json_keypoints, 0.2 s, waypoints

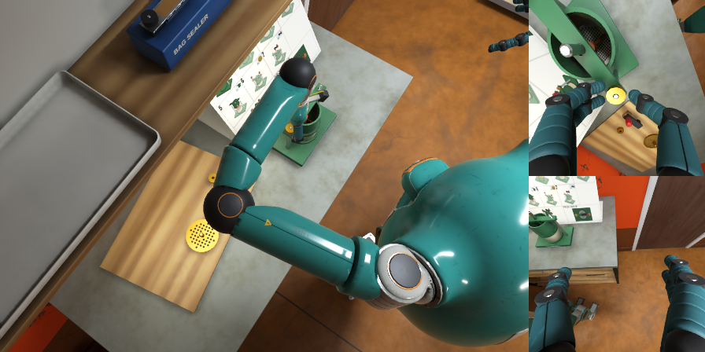R 319 -375 313, 66 25 -71, 35 -94 0, 126, tips 0 -75 146, 12 74 147, -12 74 147. L 461 145 160, -2 1 -100, -94 33 2, 32, tips 0 25 145, 12 -24 146, -12 -24 146. Base. Camera 159 435 1048, 25 -17 -95, -58 -81 -1
{"right": {"points": [239.8, -404.5, 397.4, 294.2, -306.2, 313.0, 344.6, -443.4, 312.4], "thumb": [0.0, -74.9, 145.6], "index": [11.5, 73.7, 146.7], "middle": [-11.5, 73.7, 146.7]}, "left": {"points": [462.7, 143.8, 279.7, 436.1, 153.3, 160.2, 485.4, 136.1, 159.3], "thumb": [0.0, 25.3, 145.4], "index": [11.5, -23.7, 146.0], "middle": [-11.5, -24.5, 146.2]}, "base": [0.0, 0.0, 0.000]}

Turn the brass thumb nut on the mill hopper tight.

{"right": {"points": [239.9, -404.7, 397.2, 294.2, -306.5, 312.8, 344.7, -443.6, 312.1], "index": [11.5, 73.6, 146.8], "middle": [-11.5, 73.6, 146.8]}, "left": {"points": [462.7, 142.5, 279.7, 435.4, 138.5, 160.0, 486.7, 148.2, 159.4], "thumb": [0.0, 25.1, 145.4], "index": [11.5, -23.8, 146.0], "middle": [-11.5, -25.3, 146.2]}}
